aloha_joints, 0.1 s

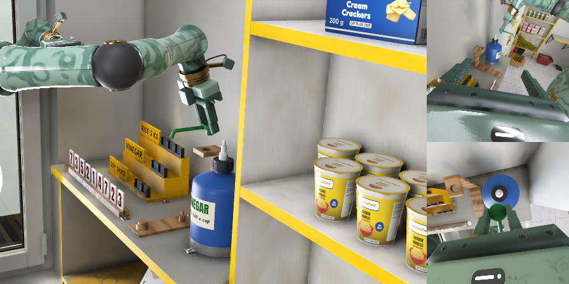R joints 106 57 -99 94 -122 89 14, 555 -340 1140, 34 0 -94, -2 -100 -1, 34. L joints 32 31 0 117 -113 97 -64, 444 153 1219, 25 -93 -28, -97 -24 -5, 110. Torso joints 413. Base. Camera -298 -1544 1539, 56 78 -28, 82 -57 5
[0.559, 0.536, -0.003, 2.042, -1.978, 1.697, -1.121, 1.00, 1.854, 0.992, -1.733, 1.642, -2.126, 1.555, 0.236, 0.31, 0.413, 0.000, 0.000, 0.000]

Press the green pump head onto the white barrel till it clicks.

[0.559, 0.536, -0.003, 2.042, -1.978, 1.697, -1.121, 1.00, 1.852, 1.008, -1.734, 1.628, -2.113, 1.543, 0.177, 0.22, 0.413, 0.000, 0.000, 0.000]
